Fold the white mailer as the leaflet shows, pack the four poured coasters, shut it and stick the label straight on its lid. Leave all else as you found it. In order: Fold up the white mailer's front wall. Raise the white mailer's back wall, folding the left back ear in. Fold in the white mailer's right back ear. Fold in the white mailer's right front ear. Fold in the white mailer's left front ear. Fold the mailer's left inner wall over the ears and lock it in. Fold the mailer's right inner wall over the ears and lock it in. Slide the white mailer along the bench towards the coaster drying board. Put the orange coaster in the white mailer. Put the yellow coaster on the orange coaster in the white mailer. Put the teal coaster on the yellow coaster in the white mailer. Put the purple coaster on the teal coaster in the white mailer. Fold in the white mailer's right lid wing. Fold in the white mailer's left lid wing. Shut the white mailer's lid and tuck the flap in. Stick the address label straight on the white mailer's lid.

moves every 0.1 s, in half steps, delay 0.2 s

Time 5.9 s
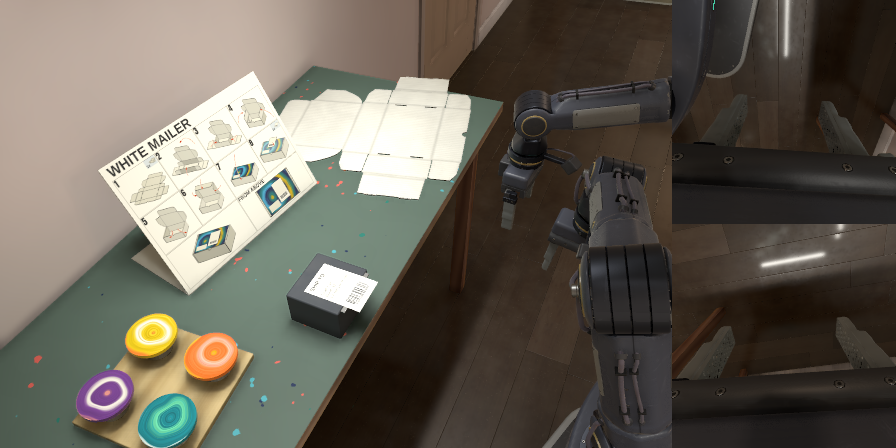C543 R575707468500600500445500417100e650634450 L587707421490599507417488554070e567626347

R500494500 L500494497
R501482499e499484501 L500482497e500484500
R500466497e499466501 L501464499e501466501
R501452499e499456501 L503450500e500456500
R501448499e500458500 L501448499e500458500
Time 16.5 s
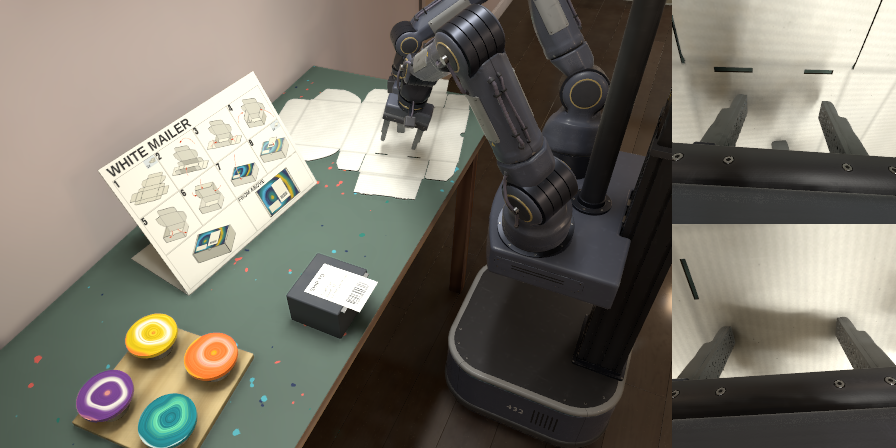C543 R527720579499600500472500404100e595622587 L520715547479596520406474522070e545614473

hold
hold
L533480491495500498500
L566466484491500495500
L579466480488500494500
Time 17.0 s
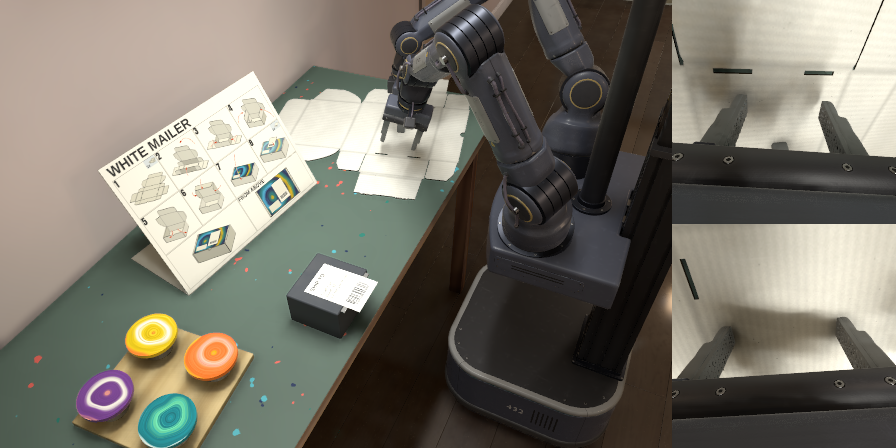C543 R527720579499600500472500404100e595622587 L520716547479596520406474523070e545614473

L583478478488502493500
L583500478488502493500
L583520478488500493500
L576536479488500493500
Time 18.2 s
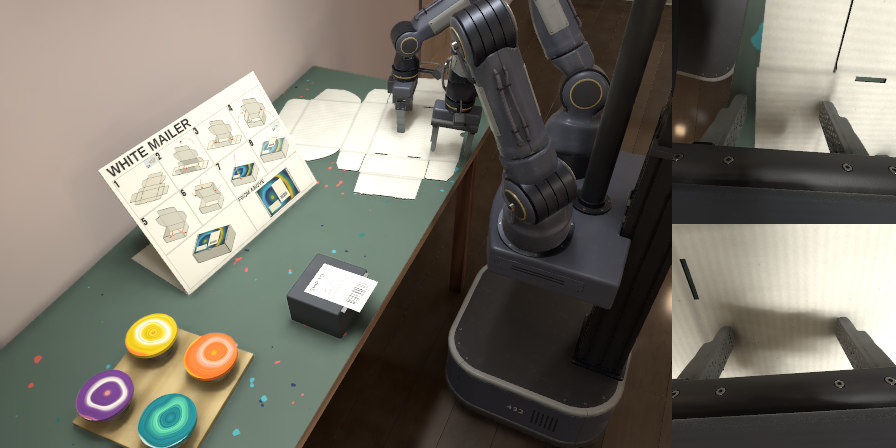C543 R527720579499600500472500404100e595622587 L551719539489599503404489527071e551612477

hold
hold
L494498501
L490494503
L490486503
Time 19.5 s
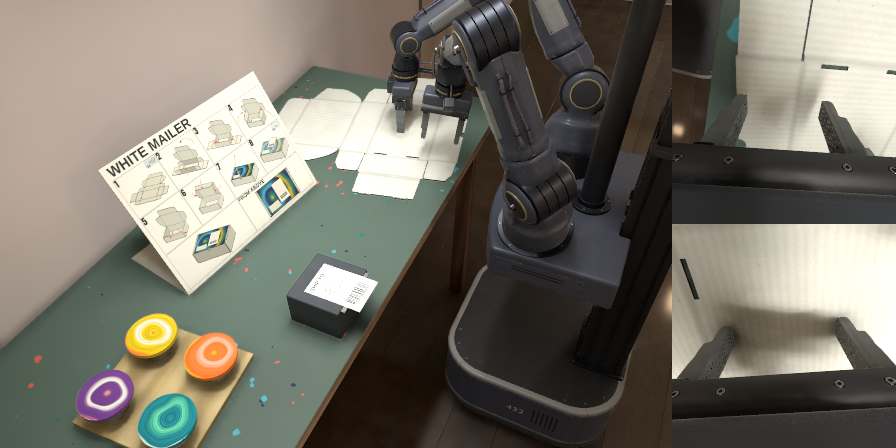C543 R527720579499600500472500404100e595622587 L545709540488599503404488527070e551611472

L523562493
L502548499
L490518503
L487488504
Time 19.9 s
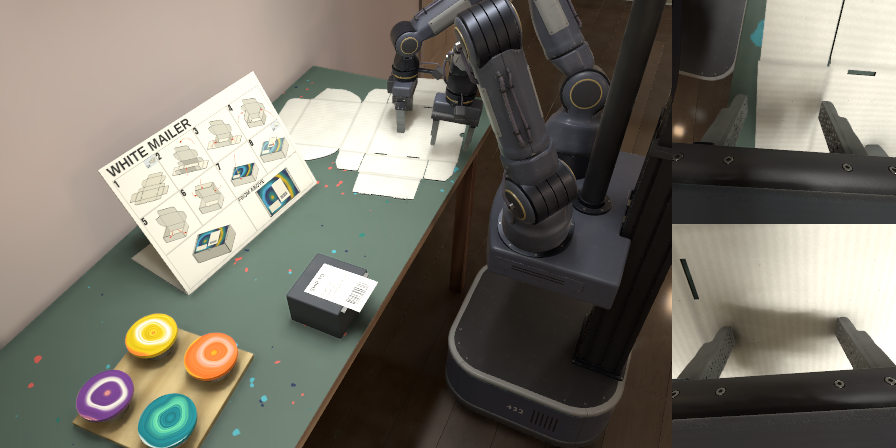C543 R527720579499600500472500404100e595622587 L551717539488599503404487527070e552611475

L487468502
L482454504507500501500
L475448508513500505500
L467448509517500507500
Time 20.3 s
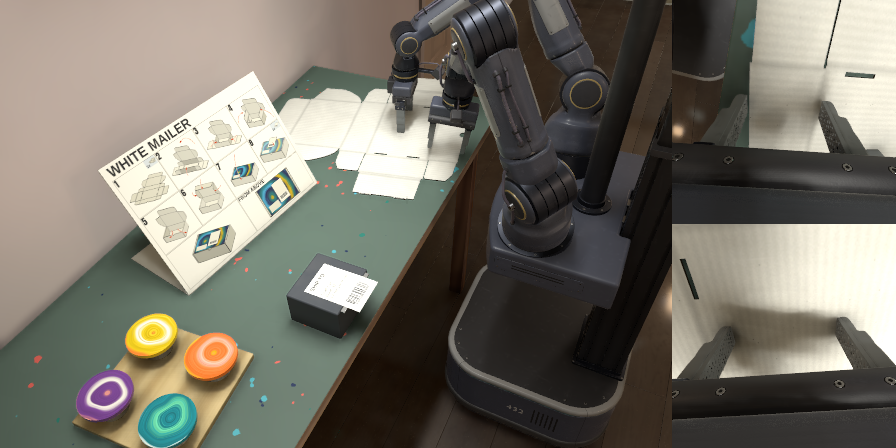C543 R527720579499600500472500404100e595622586 L549716539488599503404488527070e551611475

L459452511518498509500
L451474513514498506500
L446494513511500504500
L446502513506500504500
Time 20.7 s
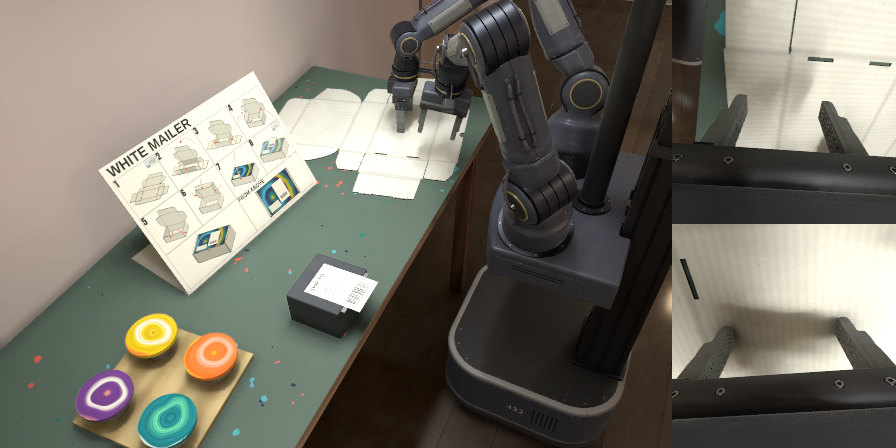C543 R527720579499600500472500404100e595622587 L542706541484598514405480524070e554609465

L449504514503500505500
L453510514
L459520511502498504500
L467526509
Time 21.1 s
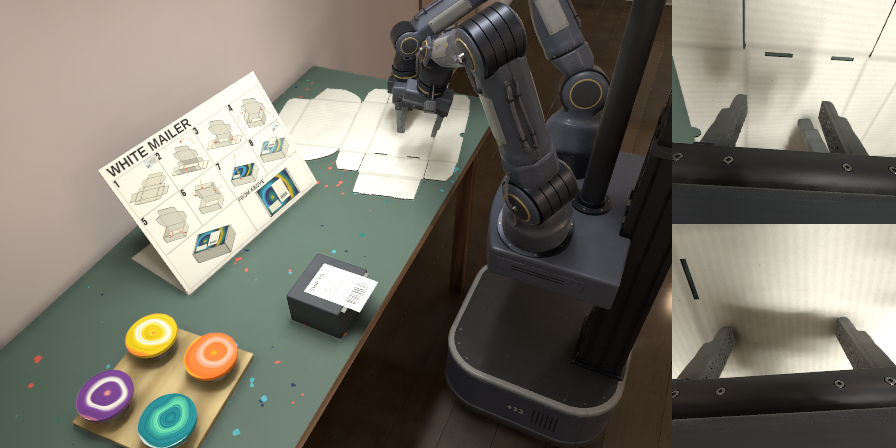C543 R527720579499600500472500404100e595622587 L531705544481596519406476523070e551610465

L473528509
L480528505
L487524502
L492518502
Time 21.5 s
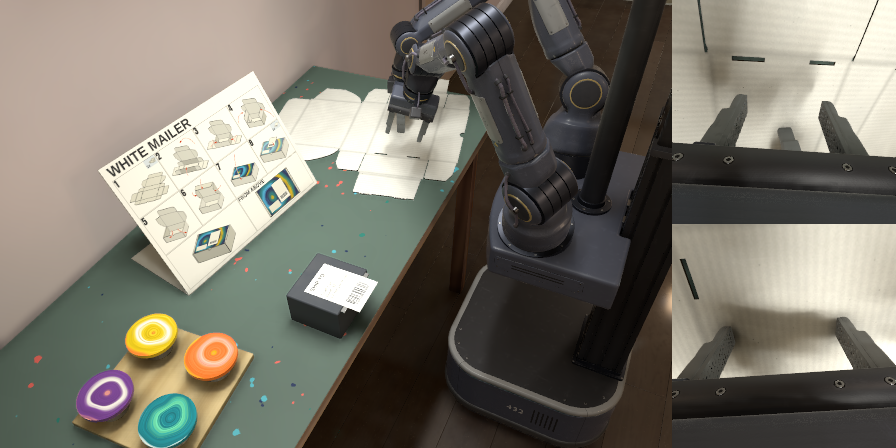C543 R527720579499600500472500404100e595622587 L523710546479596520406475522070e547612470

L496514502
L498510501
L500508500
L500504500
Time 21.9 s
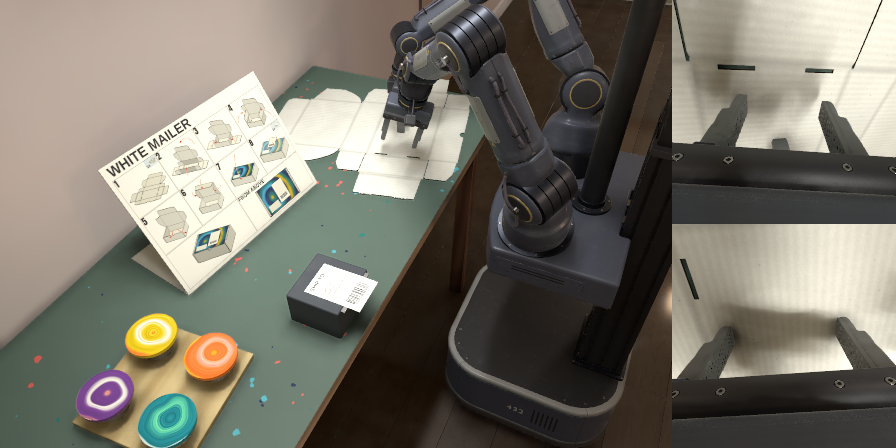C543 R527720579499600500472500404100e595622587 L520715547479596520406475522070e545613472

hold
hold
L533482491495500498500
L565466482491502495500
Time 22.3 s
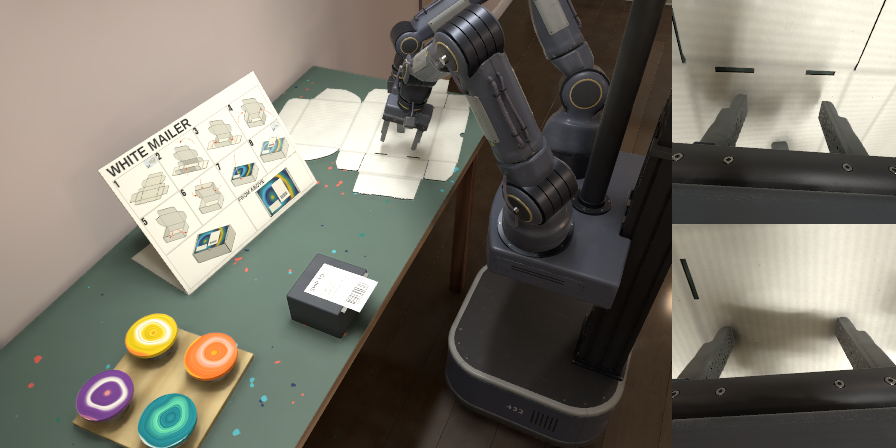C543 R527720579499600500472500404100e595622587 L520716547479596520406475522070e545614473

L579466480488502494500
L583478478488500493500
L583500478488500493500
L581520479488500493500
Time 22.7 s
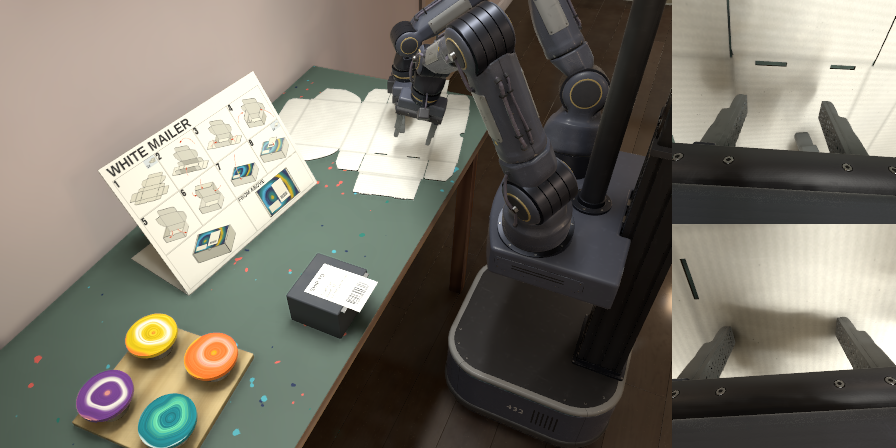C543 R527720579499600500472500404100e595622587 L531711544482597515405478524070e549611470

L577536480488500493500
L569542482488500494500
L535536490494502496500
L502526499
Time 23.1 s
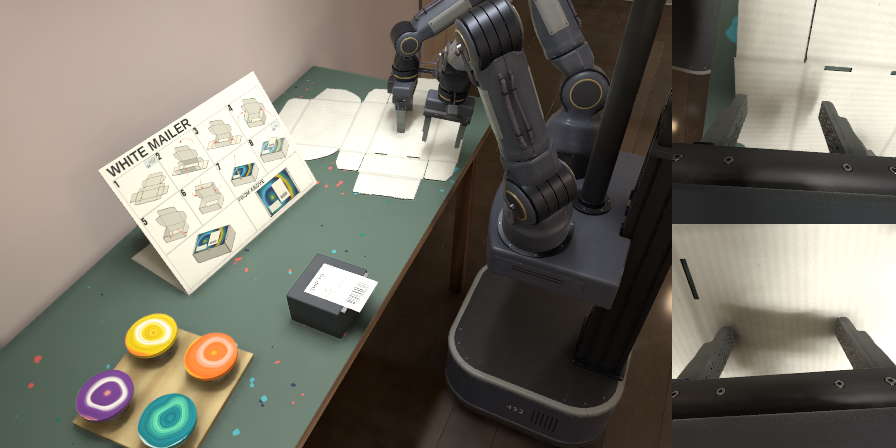C543 R527720579499600500472500404100e595622587 L548714539486599506405485526070e552610473

L486514502
L487504504
L487502504
L485502505
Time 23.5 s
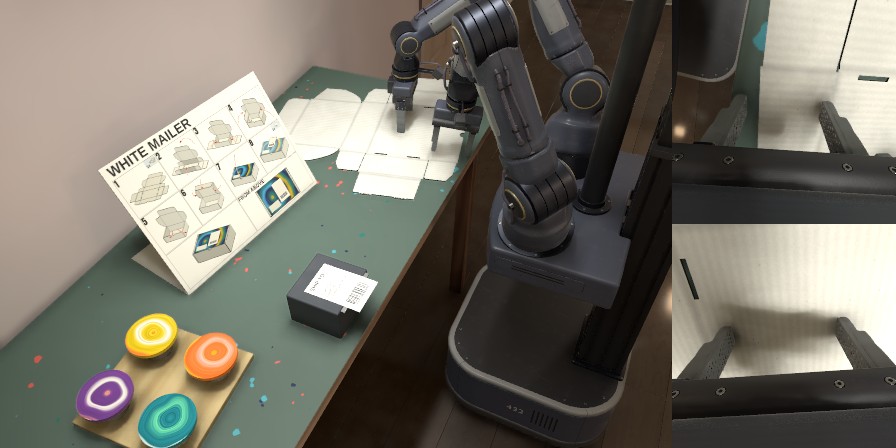C543 R527720579499600500472500404100e595622587 L551719538488599503405488527071e551611477

hold
hold
hold
L494500501
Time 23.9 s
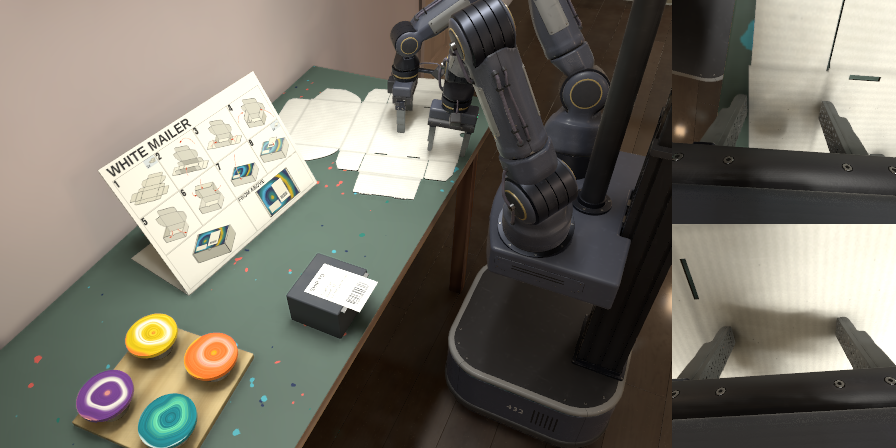C543 R527720579499600500472500404100e595622587 L549719539489599503404489527071e551612477

L492496502
L492486502
L492476502
L491468504
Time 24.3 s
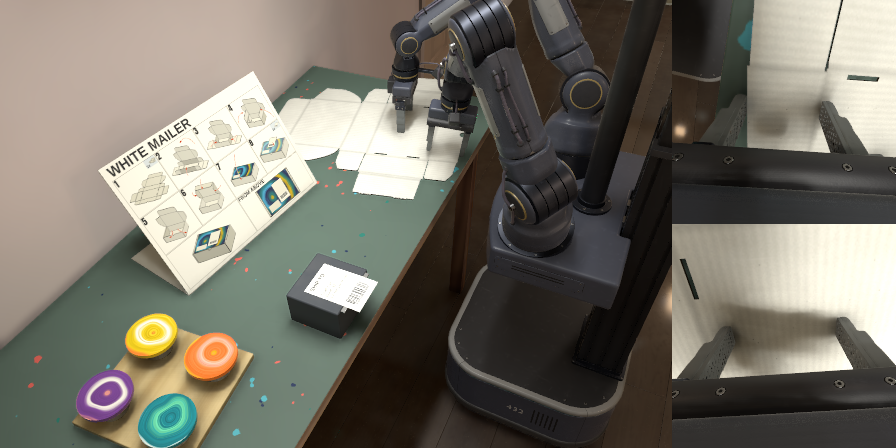C543 R527720579499600500472500404100e595622587 L549719539489599503404489527071e550612477

L487462506
L483460506
L484464503
L512484497
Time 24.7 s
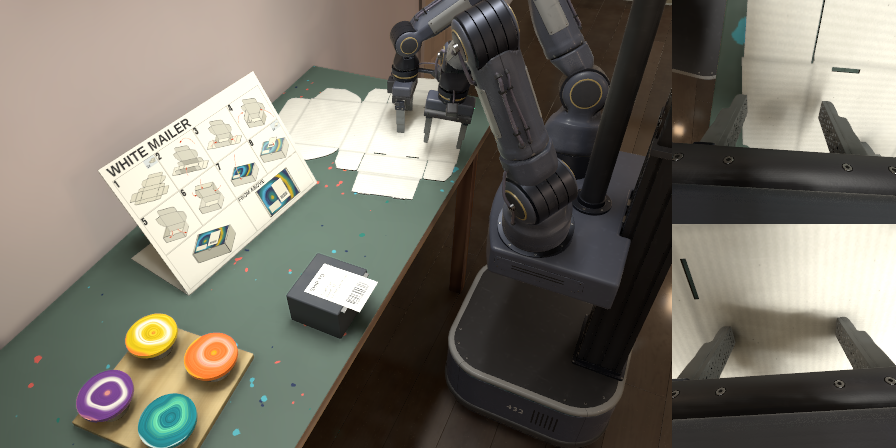C543 R527720579499600500472500404100e595622586 L547712540488599503405488527070e551611473

L539510490
L539544490
L522562494
L502548499
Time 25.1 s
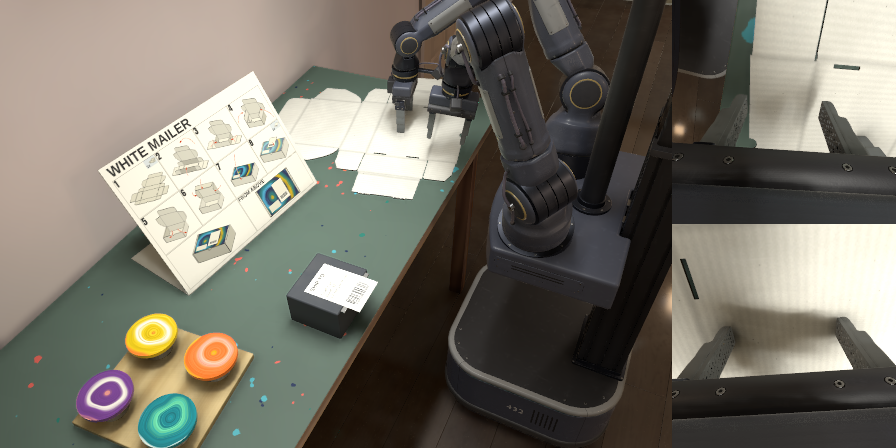C543 R527720579499600500472500404100e595622587 L550711539488599504405487527070e553610471

L490516503
L486488502
L486468502
L482454504505500502500
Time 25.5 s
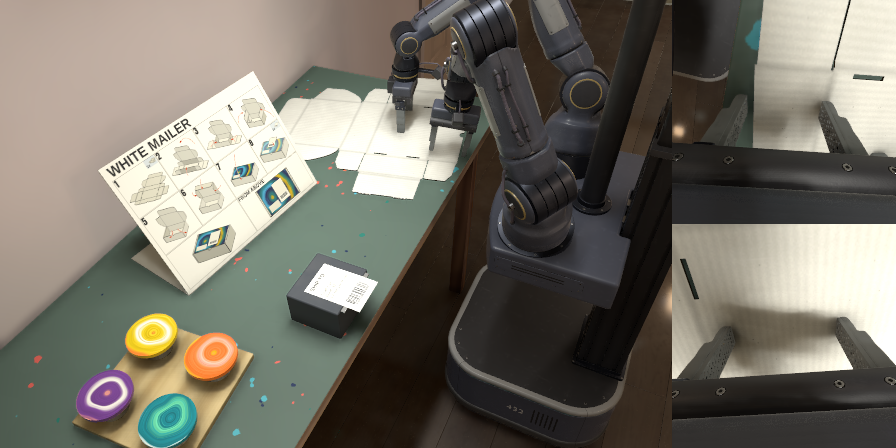C543 R527720579499600500472500404100e595622586 L550719539488599503405488527070e551611477

L477448507513498505500
L468448511517498507500
L460454513518500509500
L451474513514500506500
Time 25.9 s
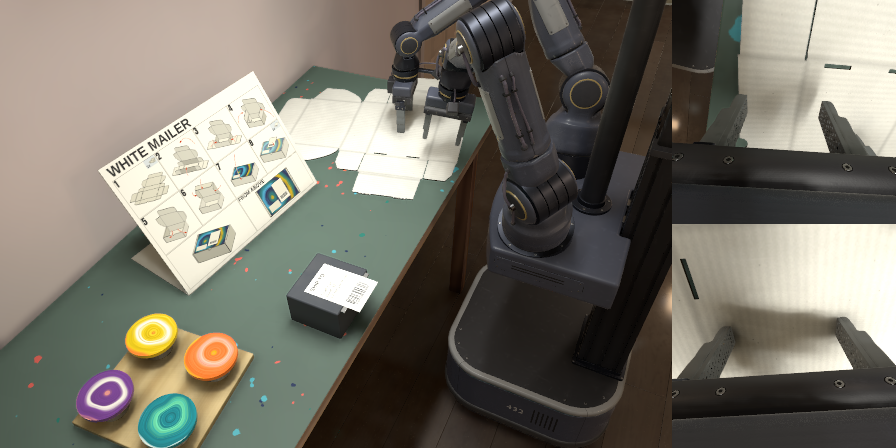C543 R527720579499600500472500404100e595622586 L545709540486599510405484525070e552610470

L445492511511500504500
L444502514506498504500
L449504514503498505500
L453512514
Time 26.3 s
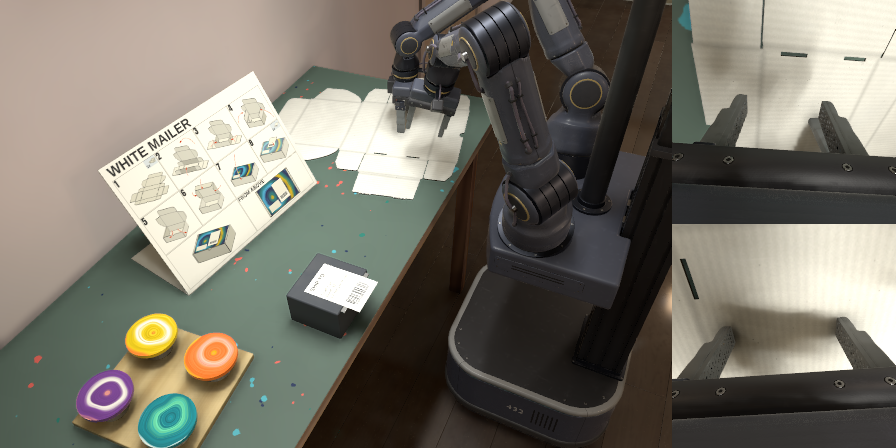C543 R527720579499600500472500404100e595622587 L535705543482597519405478524070e553609464

L461520510502500504500
L464526508
L473528509
L481526507
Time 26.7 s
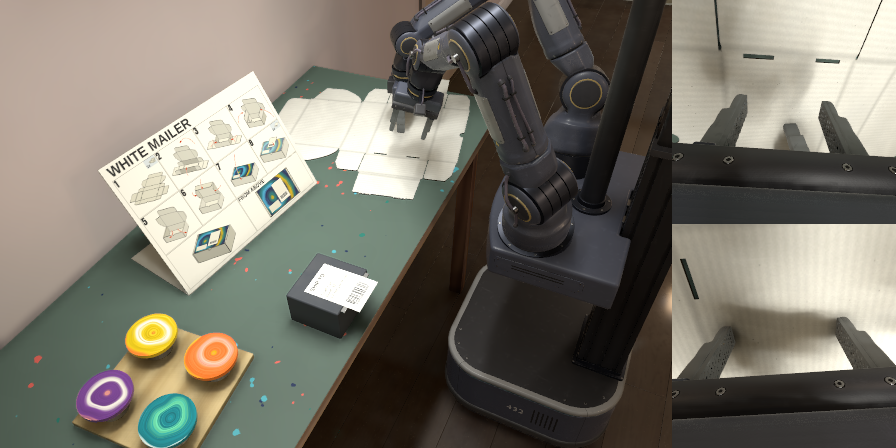C543 R527720579499600500472500404100e595622586 L525708545479596520406475523070e549611467

L487524504
L492520502
L496516500
L498510501
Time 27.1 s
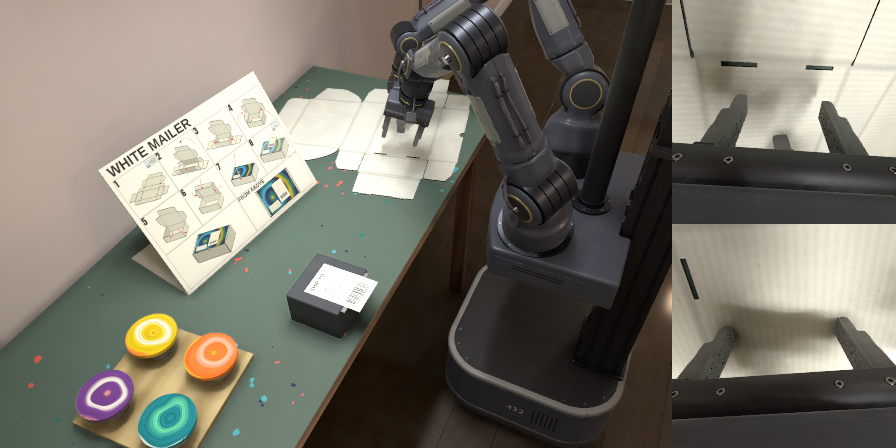C543 R527720579499600500472500404100e595622587 L521713547479596520406475523070e546613471

L500506500
hold
hold
hold
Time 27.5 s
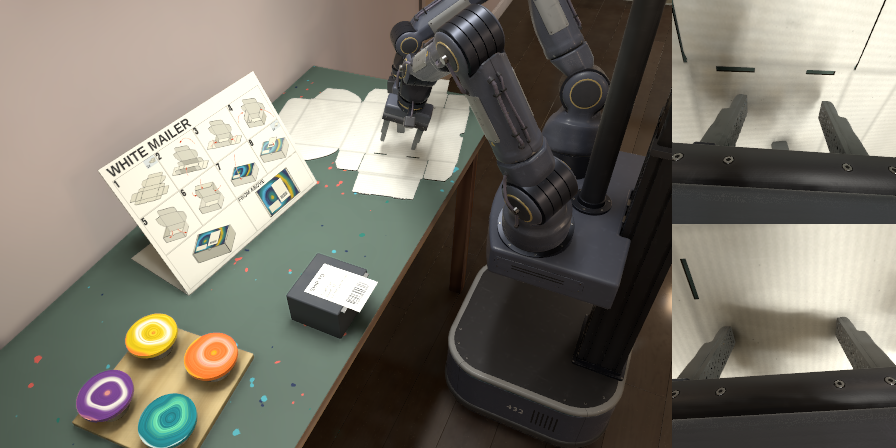C543 R527720579499600500472500404100e595622586 L520716547479596520406475523070e545614473

R508518498 L533490491496500502500
R510512497 L566482481495500503500
R522512494 L584476477493502503500
R533512491 L583480473492502502500
R541512489 L582488476492502502500
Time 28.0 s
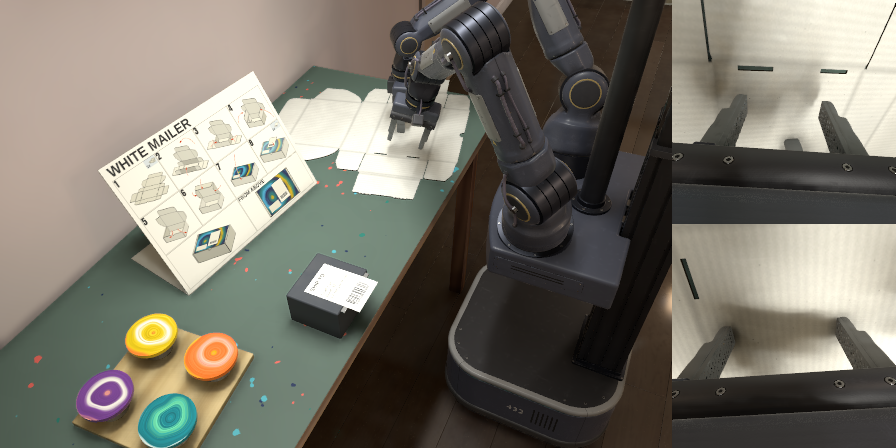C543 R528720579499600500472500404100e595622586 L527714545478596518406474523070e548612471

R543512488 L584496475492500502500
R541512489 L582508476492500502500
R535512490 L581516474494502501500
R522516494 L580522477494502501500
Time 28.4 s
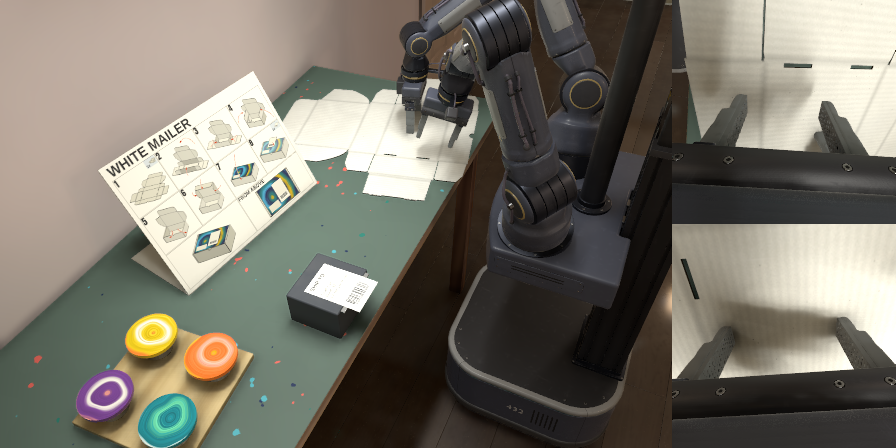C543 R534720577499600500473500404100e600619586 L544711540476596513407474526070e555609469

R512520497 L575522477494502501500
R506522499 L547514486
L519504493498500501500
hold
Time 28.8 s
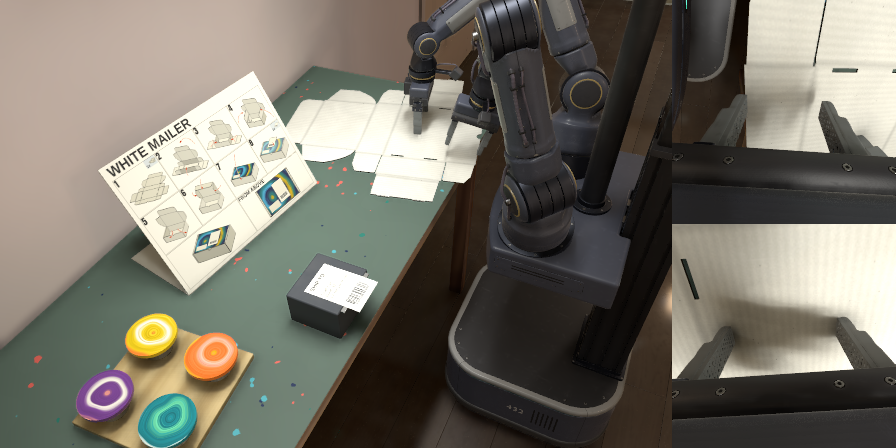C543 R538720576499600500473500404100e602618586 L561715535475597509408474528070e560608472

L500500500
L498502501
R504522500 L493516503
R503524501 L485528505
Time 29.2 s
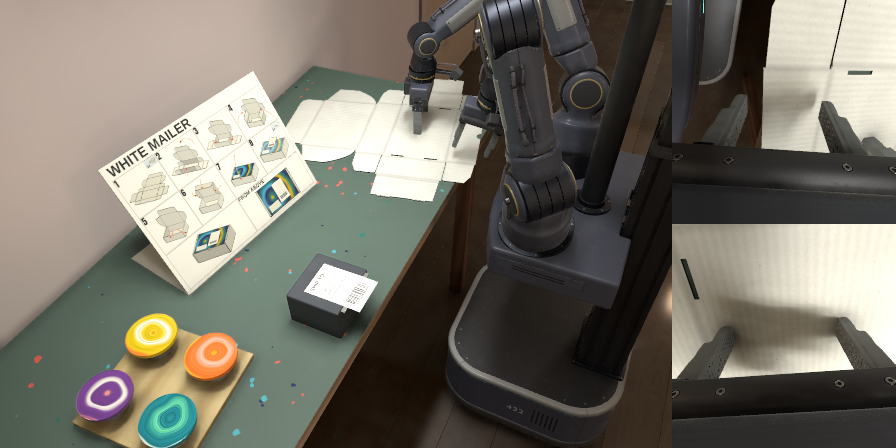C543 R538720576499600500473500404100e602618586 L563716534475596508408474528070e561608473

L481526507
L480512505
L483500506
L485492505
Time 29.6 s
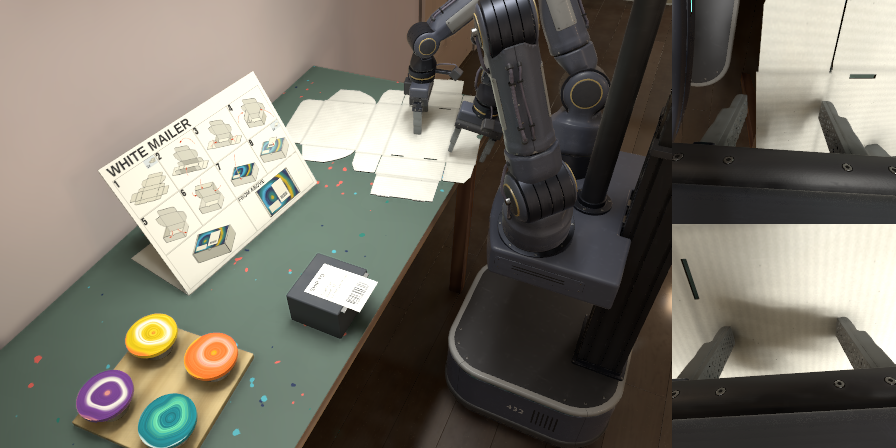C543 R538720576499600500473500404100e602618586 L561720535475596508408474528070e560609477

L490476503
L491460504
L486452507505498497500
L480450510510498493500
